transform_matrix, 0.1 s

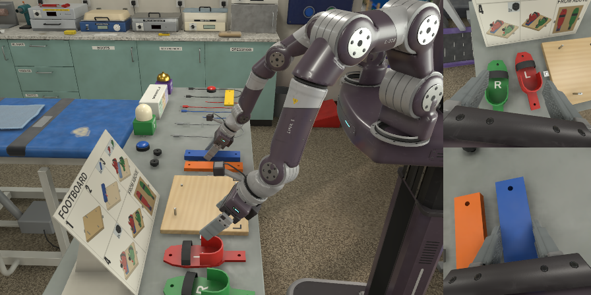R 589 -288 820, 58 3 -81, 6 -100 0, 51. L 486 333 1004, 60 -16 -78, -26 -96 0, 94. Base. Camera 405 993 1571, 9 -87 -49, -99 -10 0
right matrix: 0.813 0.056 0.579 0.589 0.046 -0.998 0.033 -0.288 0.580 0.000 -0.815 0.820; gripper: 0.051
left matrix: 0.754 -0.262 0.602 0.486 -0.206 -0.965 -0.162 0.333 0.624 -0.001 -0.782 1.004; gripper: 0.094
base: 0.000 0.000 0.000

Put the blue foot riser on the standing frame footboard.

right matrix: 0.814 0.056 0.578 0.590 0.046 -0.998 0.032 -0.288 0.579 0.001 -0.815 0.829; gripper: 0.041
left matrix: 0.754 -0.262 0.602 0.486 -0.206 -0.965 -0.163 0.333 0.623 -0.001 -0.782 1.004
